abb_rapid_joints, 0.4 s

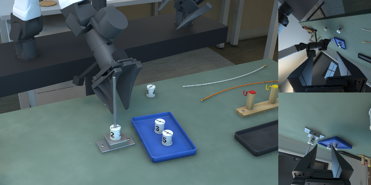R joints 23 12 140 -20 103 -4, 436 -183 58, 75 8 -65, -27 94 -20, 46. L joints 22 -28 149 3 49 23, 266 83 197, 34 -84 -43, 51 54 -67, 75. Camera 1138 -552 555, -74 45 -50, 51 86 1
T_ROB_R: MoveAbsJ [23.3,11.8,139.9,-19.7,102.9,-3.7], vmax, fine, tool0;
T_ROB_R: g_MoveTo 45.6;
T_ROB_L: MoveAbsJ [22.1,-28.0,148.9,3.5,49.4,23.5], vmax, fine, tool0;
T_ROB_L: g_MoveTo 75.0;

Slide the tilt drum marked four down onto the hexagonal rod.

T_ROB_R: MoveAbsJ [25.9,11.7,135.0,-8.4,98.4,-13.4], vmax, fine, tool0;
